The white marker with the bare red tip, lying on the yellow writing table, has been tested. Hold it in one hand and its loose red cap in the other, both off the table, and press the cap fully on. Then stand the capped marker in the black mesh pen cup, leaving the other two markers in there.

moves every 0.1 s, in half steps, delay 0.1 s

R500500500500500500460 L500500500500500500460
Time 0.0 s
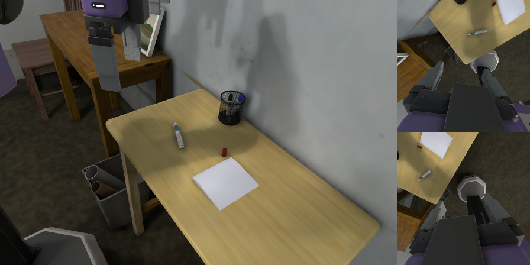C541 R472558351500600500485500401094e430500278 L478558441500600500485500401094e418480386

R501504502500498497460 L502508496500504500460
R504508505499492493460 L504522492499508498460
R508520509500484484485 L510548481497520497485
R514530517498474476500 L517576473496530495500
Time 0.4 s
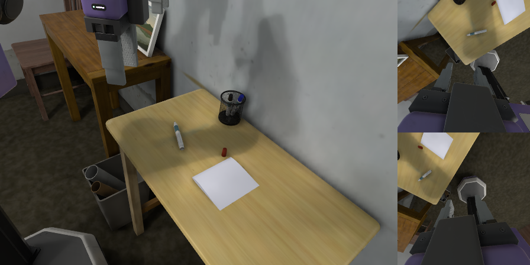C541 R472558351502600500487500401046e430500278 L478560440501600500482500402046e419480386

R518540522498468470500 L522600464493540495500e528508515
R520544525497464466500 L525614458493546495500e538512521
R522546526498462463500 L527620457492548494500e545516525
R520544527499462462500 L527620454494550492500
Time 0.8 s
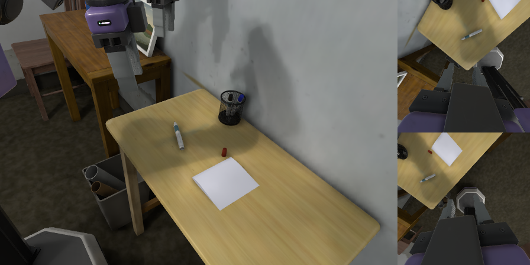C541 R475565354518598500504500400046e430500278 L482575435502600496462497408046e423482388

R520544527499462462500 L527620454494550492500
R519542529499462462500 L524622454494550492500
R519544529498462463500 L524622454494548492500
R519544529498462463500 L525622455492548491500e564540548
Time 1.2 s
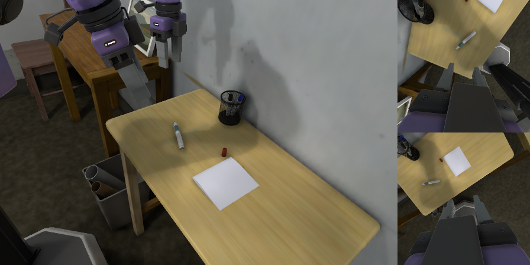C541 R478572358538592505524496403046e431501278 L486594428504600492438496422046e431485394

R519544529498462463500 L527622454492550491500
R517542530499462464500 L527622454492550491500
R517542530499462464500 L527622454494550492500
R516542531499462464500 L525620455494550492500
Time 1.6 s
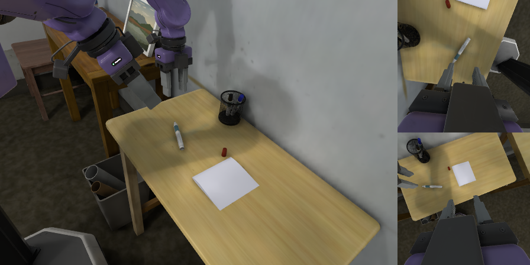C541 R481579363554583513542487410046e432502280 L490614421505599486419496442046e441492402

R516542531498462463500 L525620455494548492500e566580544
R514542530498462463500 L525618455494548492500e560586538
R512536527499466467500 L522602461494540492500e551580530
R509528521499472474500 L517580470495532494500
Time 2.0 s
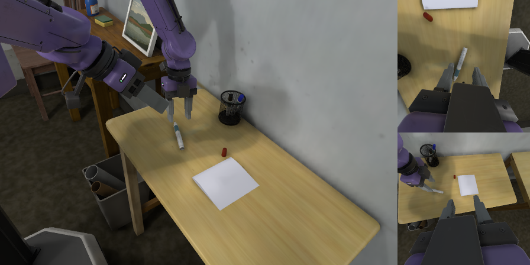C541 R484585368565571525556476421046e433504283 L494633414503598482406497465046e452504409

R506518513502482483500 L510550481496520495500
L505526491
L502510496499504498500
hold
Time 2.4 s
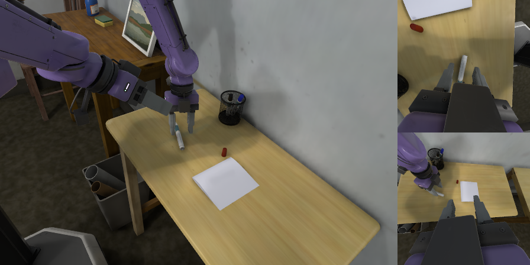C541 R485589370569565532561471426046e434506284 L496642411503598479403498476046e457513412

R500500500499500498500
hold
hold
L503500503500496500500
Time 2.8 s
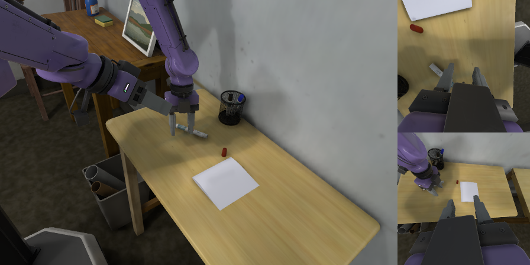C541 R485589370569565532561470427046e434506284 L496642410503598479403498477046e457513412

L508500506500488500500
L515500511500476500500
L521500516500466500500
L525500521500458500500
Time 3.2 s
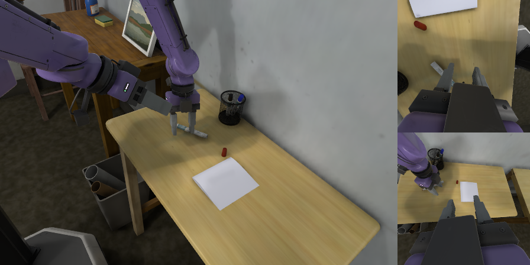C541 R485589370569565531561470427046e434506285 L497642411505598479405498470046e457514412

L529500523500454500500
L529500523500452500500
L530500524500452500500
L529500523500452500500e506510485
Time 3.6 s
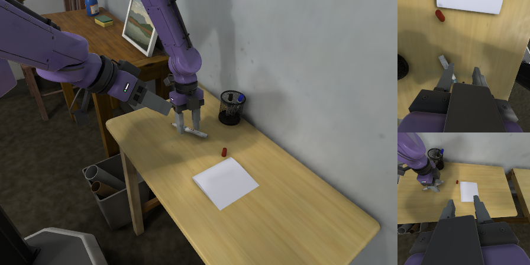C541 R485589370569565531561470427046e434506285 L502642415510598481415498447046e458515412

L530500524500452500500
L530500524502452499500
L529500523502450499500
L528500524502452499500
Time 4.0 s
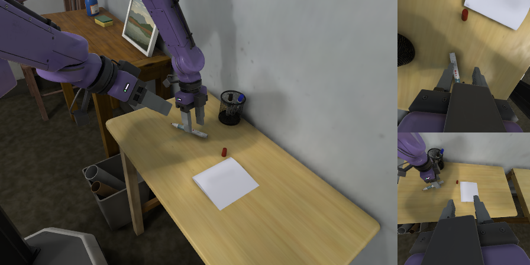C541 R485589370569565531561470427046e434506285 L507642419514598484432498426046e459516410

L526500522500454500500
L521500519500462500500
L517500514500472500500
hold
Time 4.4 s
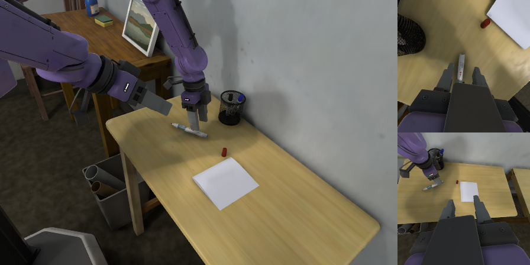C541 R485589370569565531561470427046e434506285 L511642422518598489452498412046e460518408

L504500505500492500500
hold
hold
hold
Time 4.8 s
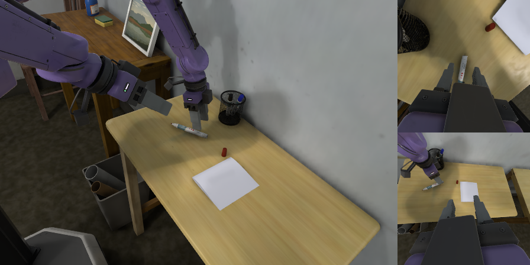C541 R485589370569565531561470427046e434506285 L511642423518598490457498410046e460519407

L503514497500500500488
L505530496
L509552495
L511564494
L509558495
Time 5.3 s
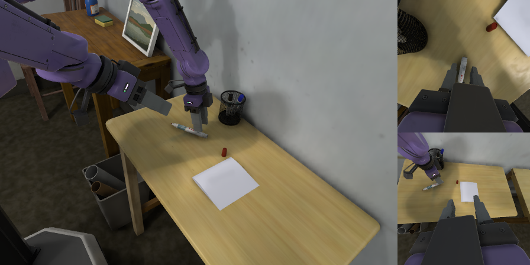C541 R485589370569565531561470427046e434506285 L512646422518598489457498410034e461522408

L506542495
L503522497
hold
L500502500
